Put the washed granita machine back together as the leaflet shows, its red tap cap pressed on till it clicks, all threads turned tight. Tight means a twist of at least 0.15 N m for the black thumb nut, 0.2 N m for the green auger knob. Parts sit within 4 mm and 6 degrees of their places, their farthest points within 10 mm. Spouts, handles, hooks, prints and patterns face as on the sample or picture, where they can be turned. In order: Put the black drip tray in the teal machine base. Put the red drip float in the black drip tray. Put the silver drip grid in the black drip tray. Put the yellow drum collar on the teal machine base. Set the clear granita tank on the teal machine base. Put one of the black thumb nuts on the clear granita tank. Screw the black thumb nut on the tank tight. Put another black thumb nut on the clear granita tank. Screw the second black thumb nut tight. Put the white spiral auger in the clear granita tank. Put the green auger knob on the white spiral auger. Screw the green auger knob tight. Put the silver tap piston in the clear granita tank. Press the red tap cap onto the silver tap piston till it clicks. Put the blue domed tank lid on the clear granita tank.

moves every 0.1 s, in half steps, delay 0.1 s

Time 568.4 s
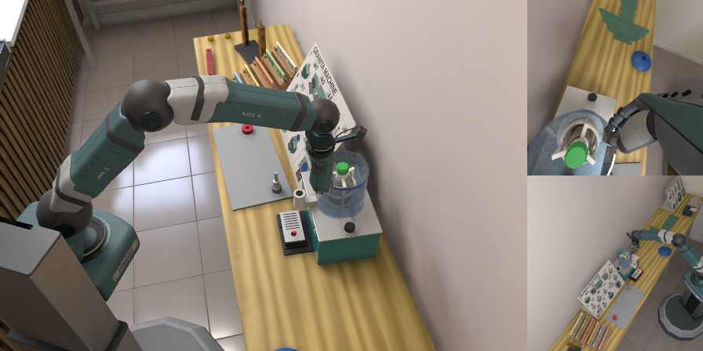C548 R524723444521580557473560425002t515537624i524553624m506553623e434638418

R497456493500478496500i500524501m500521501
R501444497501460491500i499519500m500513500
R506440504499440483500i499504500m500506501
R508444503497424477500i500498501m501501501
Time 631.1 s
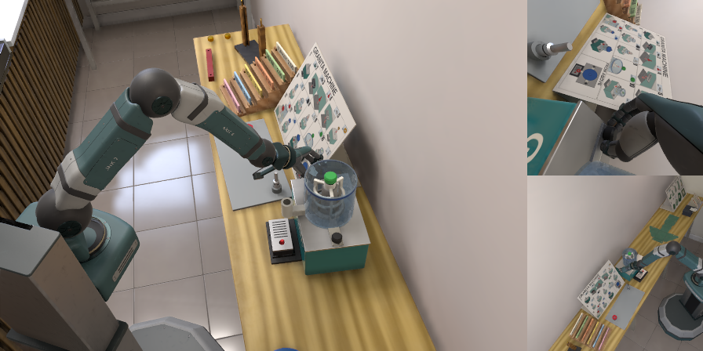C548 R523754475564573476535500594025t515527624i524567625m507566626e433644434

Rt501514496i499494498m499493497
Rt503527490i498488496m499487494
Rt504536484i497482494m499483492
Rt504534485m499483492
Rt504534485m499482492
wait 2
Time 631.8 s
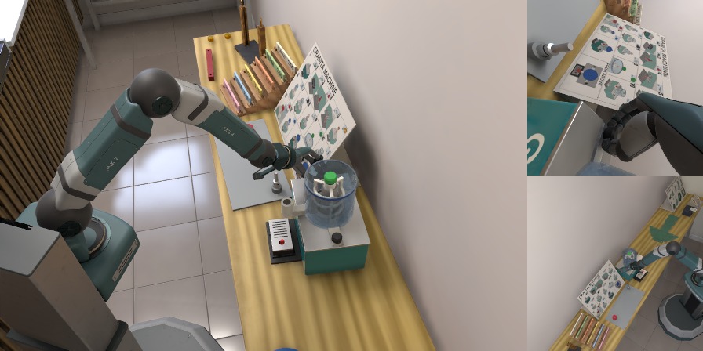C548 R522754475563573476535501594019t515530624i523564625m506564625e433644434

hold
R504496500510516519500
R509494501521532539500
R511494500525540544500
R508494499523540538500
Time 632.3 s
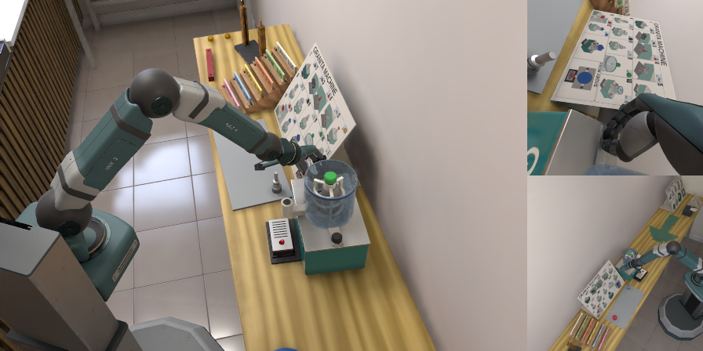C548 R523754475546585475548500588019t514529624i523563624m506563625e434643434

R506496498515526524500
hold
Rt509535484m499484493
hold
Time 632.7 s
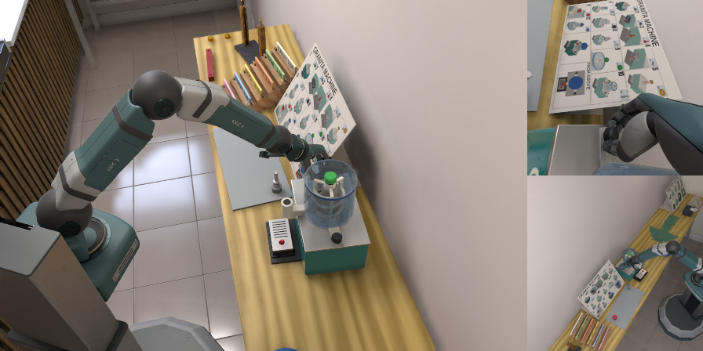C548 R523754475530593477561500580019t512529623i523563624m506563624e434644433

hold
R501496497503506503500
R501496497508512508500
hold
R501496497t511536484
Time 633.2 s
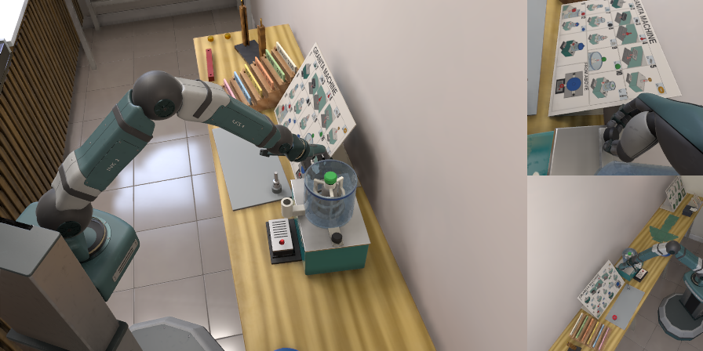C548 R523754475526594478564500577018t511530623i523563624m505563624e435644433

hold
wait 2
R501496497504506505500
R501496497506512508500
Rt512536483
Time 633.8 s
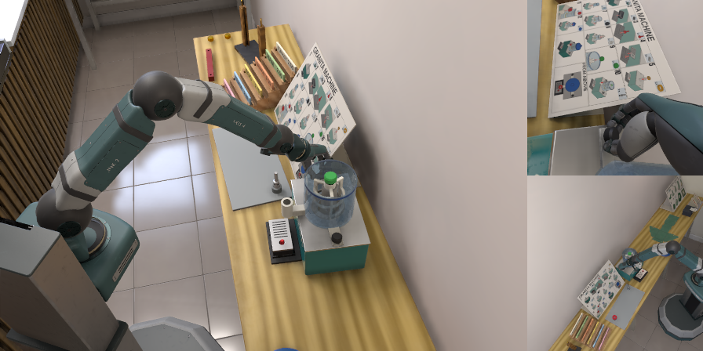C548 R523754475523595480567500574018t511530623i523563624m505563624e435645433

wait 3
Rt514536483m500485494
hold
hold
R502496499504508505500
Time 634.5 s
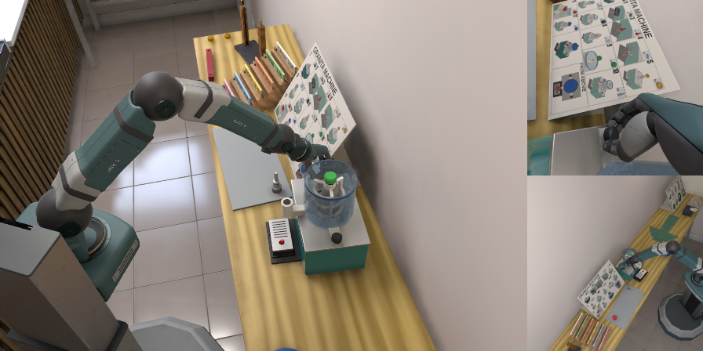C548 R523754475522596480568500573018t511530623i523563624m506563624e435645433

R502496499508514508500
hold
hold
hold
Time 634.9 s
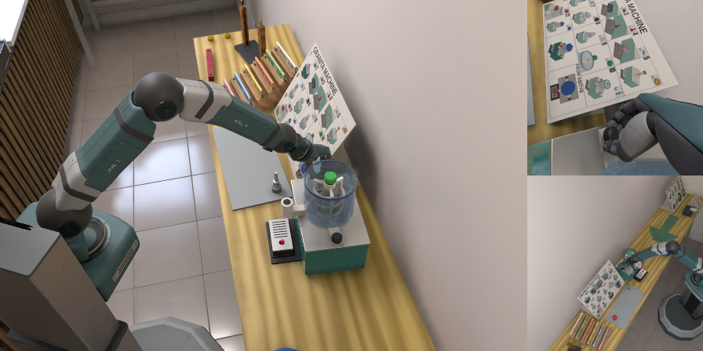C548 R523754475517597482572500569018t511530623i523562624m506562624e435645433

Rt515536482i498485494
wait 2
R502496499503506503500
R502496499504508505500
R502496499503506503500
Rt516536482i497484494
hold
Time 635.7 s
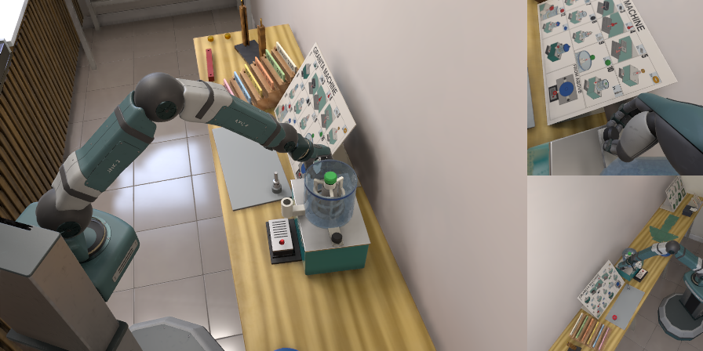C548 R523754475515597483574500567018t511530623i523562624m506562624e436645433

hold
hold
R500496500t509520494i499492498m500493498
Rt499500500i501500500m500499500
Rt500498500i500502500m500502500
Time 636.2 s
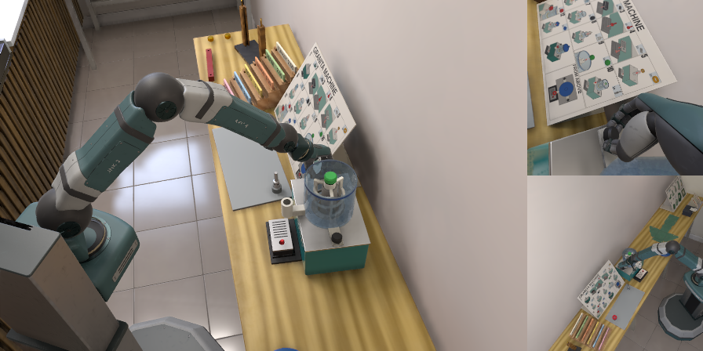C548 R523754475515597483574500567019t512529624i523563625m506563624e435645433

Rt500496500i500504500m500504500
R499496498t502494500i500507500m500507500
Rt504495500m500508500
Rt503497500i500503500m500504500
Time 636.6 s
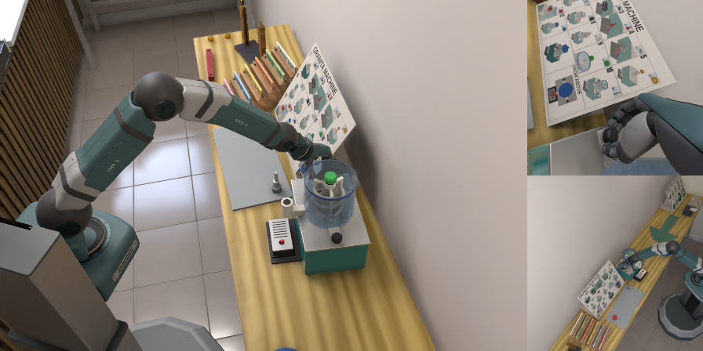C548 R523754475515597483575500567029t512524624i523568625m506568625e435645433

Rt502500500
Ri500500501m500499501
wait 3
R500496500
R500490500i500499500
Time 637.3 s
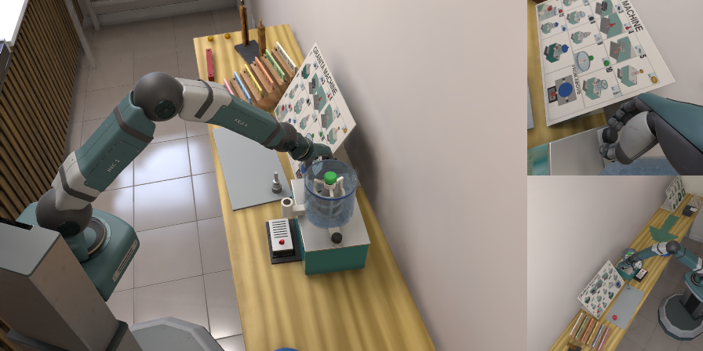C548 R523754475515597483575500567033t514523624i523570626m506570625e435645433

R500476500t501504500i500497499m500498499
R496464502501502502500t501502501i500499500m500499500
R482460508507508506500t501504499i500498499m500497499
R462464518513516510500t500499500i500501500m501500500
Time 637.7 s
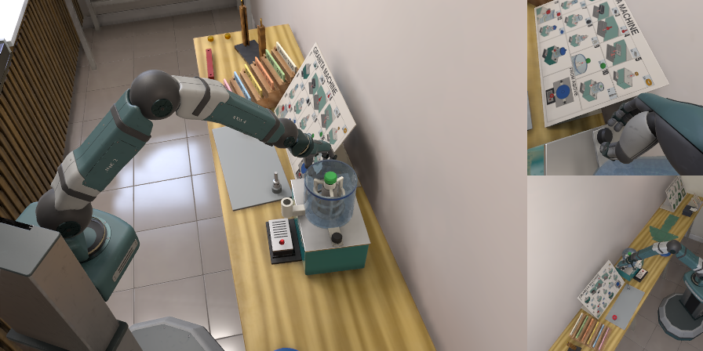C548 R523749475514598483575500566029t515525624i523568625m506569625e434642432

R445488528521524515500t500499500
R432512535525530518500t500497501i500503501m500502501
R423536539529534518500i500502500
R420550541531534517500t500499500
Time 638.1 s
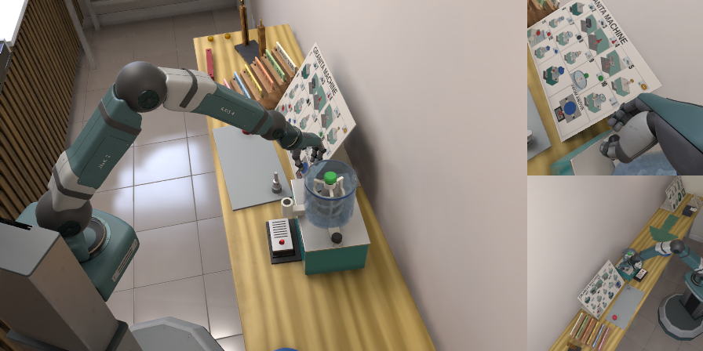C548 R510747481502600498586500551031t515524624i523570626m507569625e427637433

R419564539532534515500m500501500
R424572537530530513500t500501500i500499500m500500499
R442570527524522510500
R460562519518514506500m500499500
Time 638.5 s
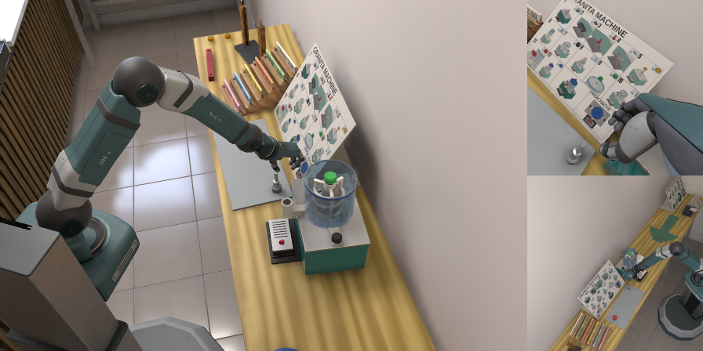C548 R496759489494598518595500532032t515523624i523570625m506570625e427639437

R479544511510508502500
R490526507
R497512503
R500504500500500500500
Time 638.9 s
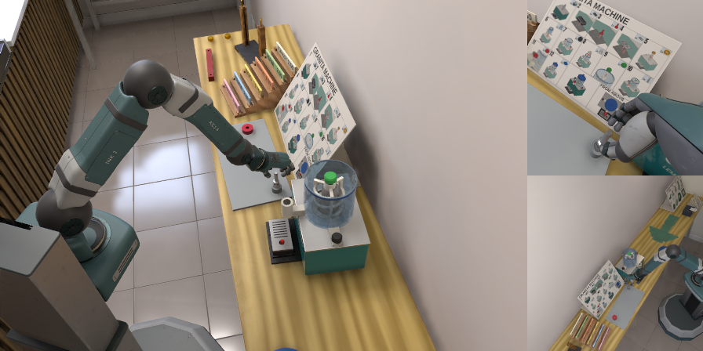C548 R490768492493596526597500525030t515524625i523569625m506569625e429643441

R500500500
hold
hold
R501514502
R502530504
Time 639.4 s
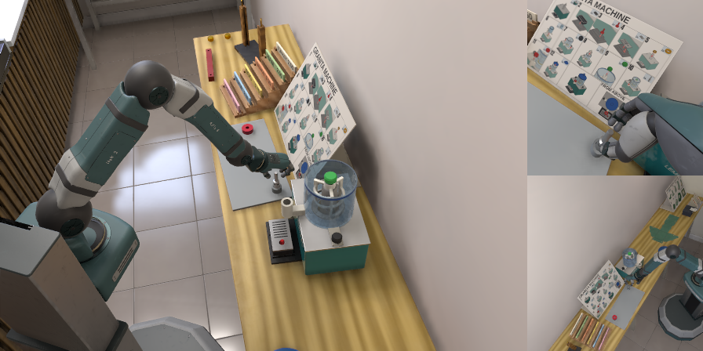C548 R490769492493596526597500525030t515524625i523569625m506569625e430644442

R500542504
R500542504502502499500
R500532500
R500520500500500500500
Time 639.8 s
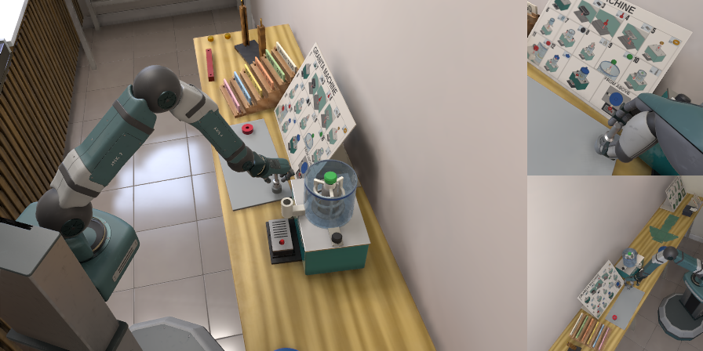C548 R490777493493596527597500525030t515524625i523569625m506569625e433650445

hold
hold
hold
Rt500505500i500496500m500495500
hold
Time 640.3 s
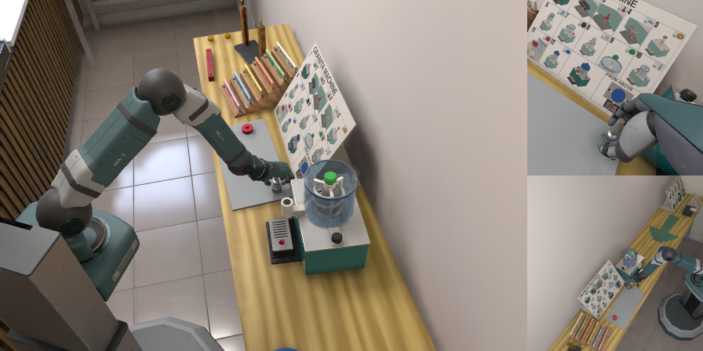C548 R490779493493596527597500525030t515524625i523569625m506569625e434651445

Rt500505500i500496500m500495500
Rt500505500i500495500m500495500
Rt500505500m500495500
Rt500505500i500495500m500495500
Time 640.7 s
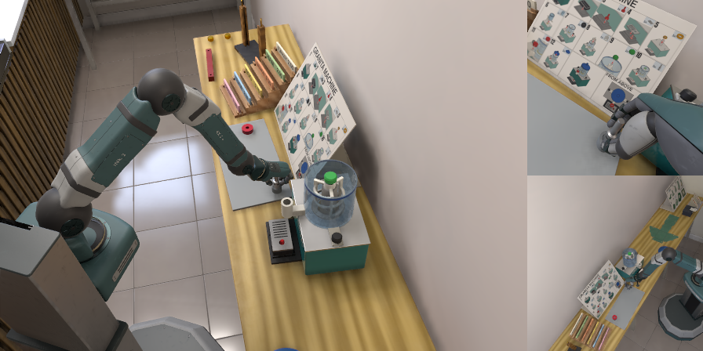C548 R490779493493596527597500525020t515530625i523565625m506563626e434651445

Rt499500500i500495500m500499500
Ri500495500
Rt500503499i500499500m500498499
Rt501510498i500498499m500495498
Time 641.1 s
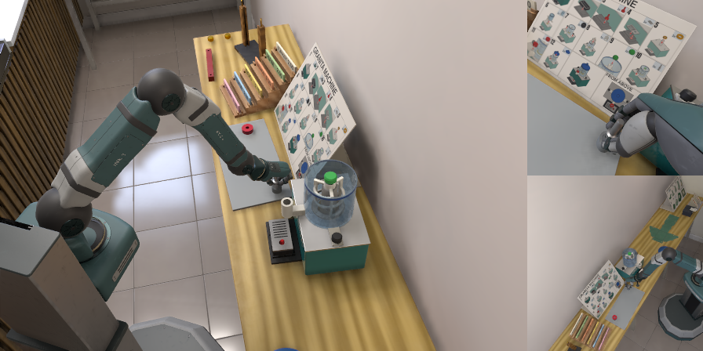C548 R490779493493596527597500525015t515531625i524560626m506561626e434651445

Rt501515496i499497498m500493497
Ri499496498
Ri499495498m500493497
Ri499494498
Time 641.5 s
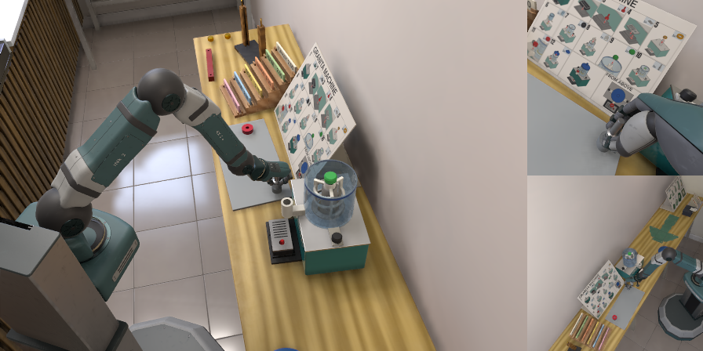C548 R490779493493596527597500525012t515533625i524560625m507561626e434651445

Rm499492497
Rt501513496
R500500500
R500498500t501514496i499494498
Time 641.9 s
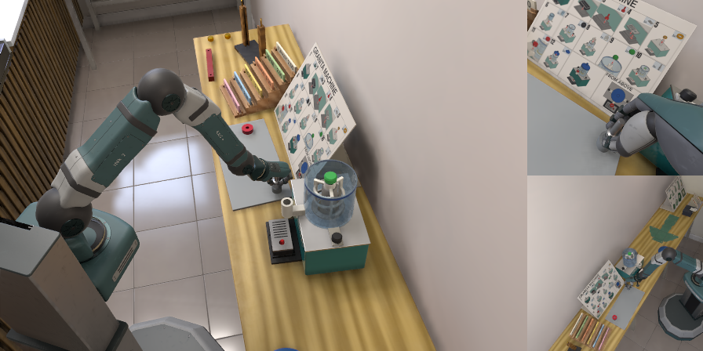C548 R490779493493596527597500525012t516533625i524560625m506560626e434651445

R500492500
R500480500m500492497
R500464500t501514495i499493498
R500444496t501515495
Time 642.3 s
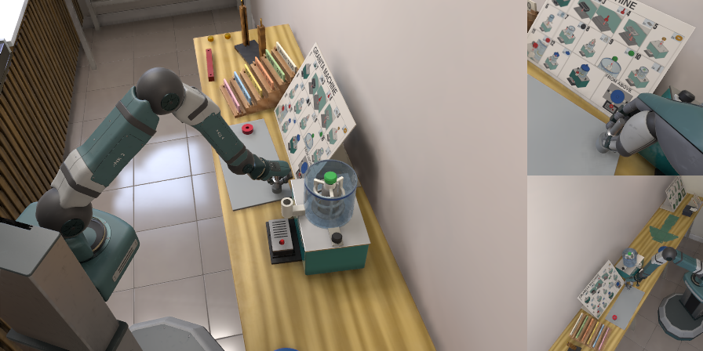C548 R490776493493596527597500525012t516534625i524560625m506560626e432648444

R501422491500502500500t501516495
R503408477500504500500m500491496
R505400461500508500500
R508400442500510500500
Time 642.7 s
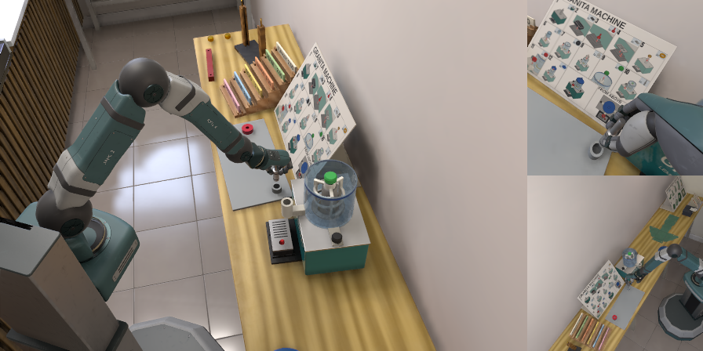C548 R491760489494596527597500523012t516534625i524560625m506561626e424636436

R511402428500514500500
R513408414499518503500
R514414401499520503500
R518424388498522501500
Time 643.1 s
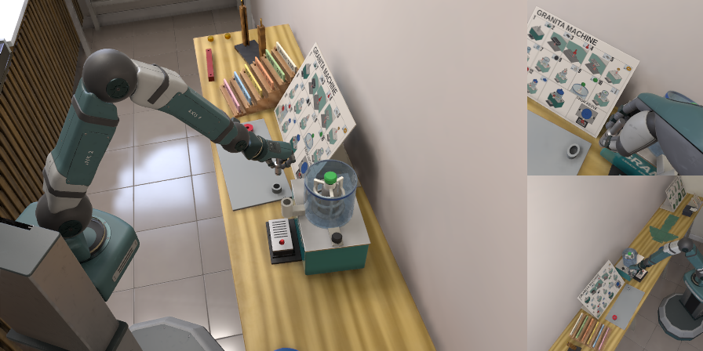C548 R493740474496596528599500512012t516534625i524560625m507561626e413624423

R519434377500524500500
R517458382500524500500
R516488400500522500500
R513512429498514501500
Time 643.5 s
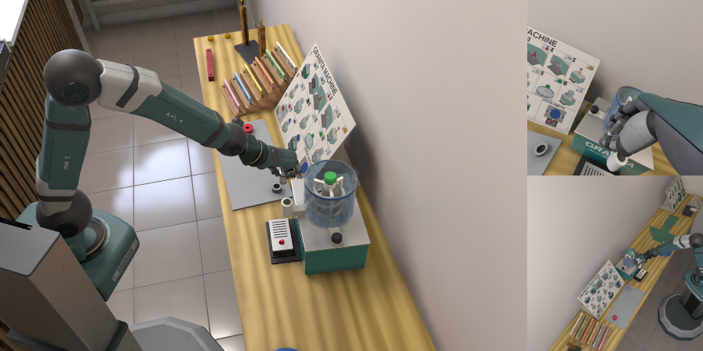C548 R496728451501596528600500496012t516534625i524560625m507561626e405619414

R508522462498508501500
R504518483
hold
hold
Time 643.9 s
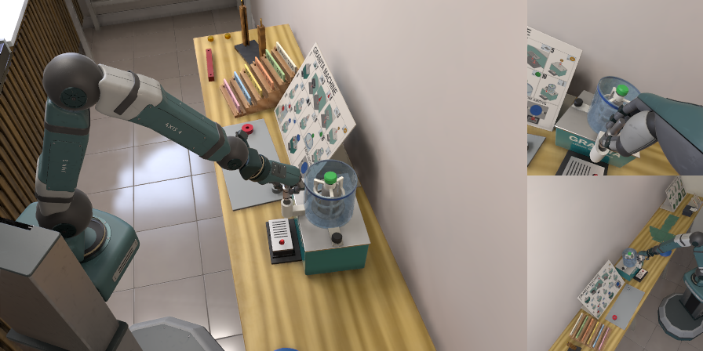C548 R498732444502596528600500491012t516534625i524560625m507561626e407620413

hold
hold
hold
R500508500495494498500
R499518498492490497500
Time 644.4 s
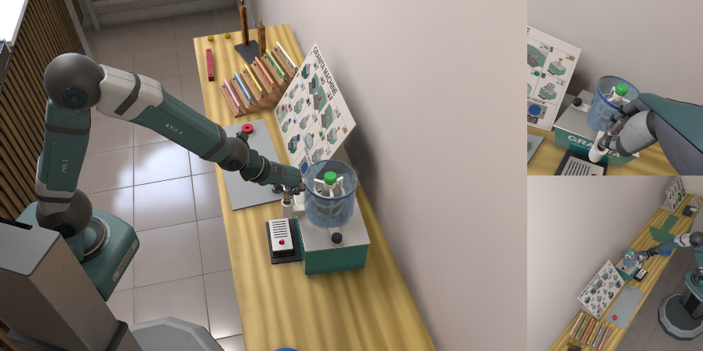C548 R498732444503596527600500491012t516534625i524560625m507561626e408620413

R500526500493492499500
R500526500
R500518500
R499512498
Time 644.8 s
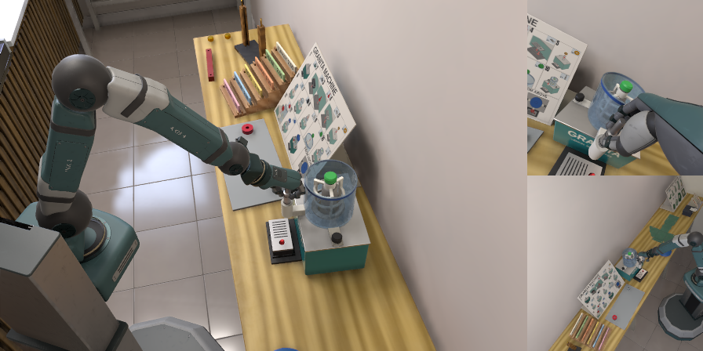C548 R498736444502597524600499496012t516534625i524560625m507561626e410621414

R500506500
Rt502516494i498492497
hold
hold
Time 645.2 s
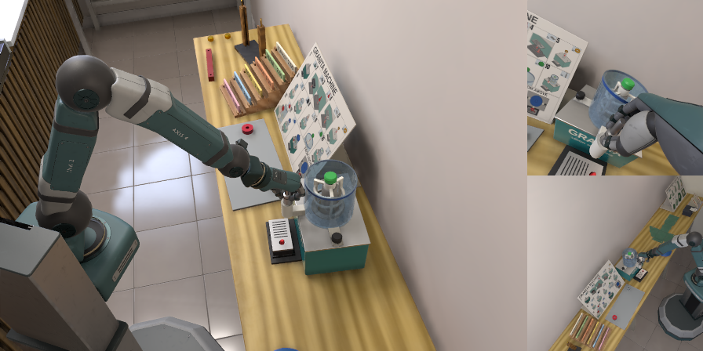C548 R498738444502597524600499496012t516534625i524560625m507560626e411622414

R500508500t503525490i498488495m499486494
R500516500t505536482i497482492m498481490
R500520500t504537482
R500518500
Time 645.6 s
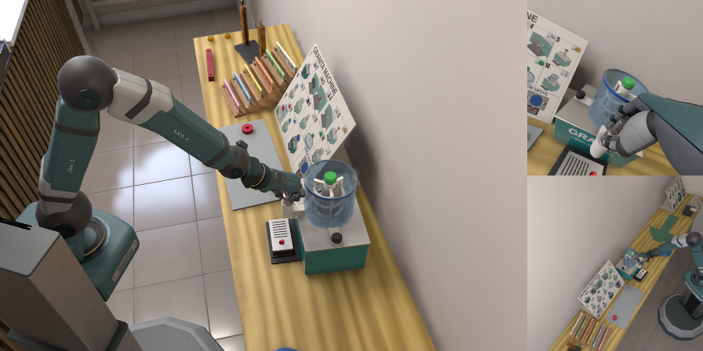C548 R498740444502597524600499496008t517536624i525559625m502559625e413622415

Rt503533483i495481492
Rt502533483i495483493m505486493
hold
Ri496480492
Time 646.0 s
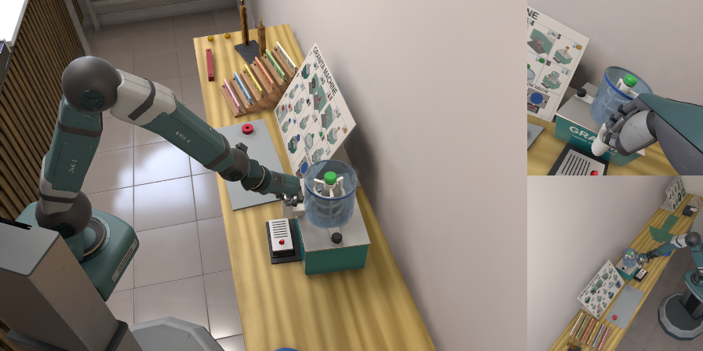C548 R497741444502597523600499496006t519538623i525561625m501556624e414623415

hold
R501500506
R499498507t497526489i495483494m499489494
Rt498509497i497494498m499497498
